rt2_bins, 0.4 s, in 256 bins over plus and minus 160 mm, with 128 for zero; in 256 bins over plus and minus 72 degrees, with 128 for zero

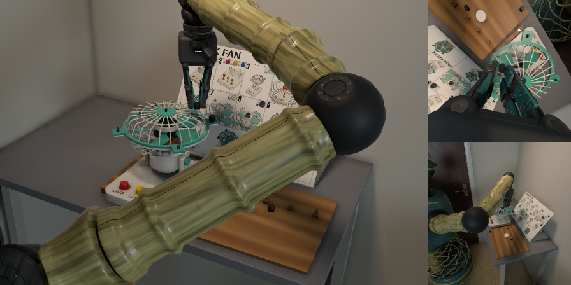R 646 -296 1052, -1 -1 -100, -37 93 0, 15. Camera -397 -619 1543, 84 23 -49, 28 -96 4

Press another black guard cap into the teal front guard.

0 173 190 126 128 128 140 238
